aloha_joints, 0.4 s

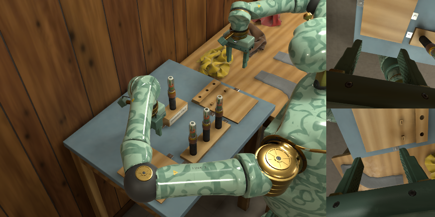R joints 117 53 -103 109 -112 109 -69, 446 -251 226, -1 0 -100, 100 -1 -1, 60. L joints 106 53 -89 107 139 -120 95, 455 255 229, -1 0 -100, -1 -100 0, 60. Torso joints 351. Base. Camera -116 784 1097, 50 -52 -69, -77 -63 -8
[1.854, 0.921, -1.553, 1.872, 2.431, -2.087, 1.657, 0.54, 2.038, 0.917, -1.794, 1.911, -1.951, 1.900, -1.206, 0.55, 0.351, 0.000, 0.000, 0.000]

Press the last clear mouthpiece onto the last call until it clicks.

done
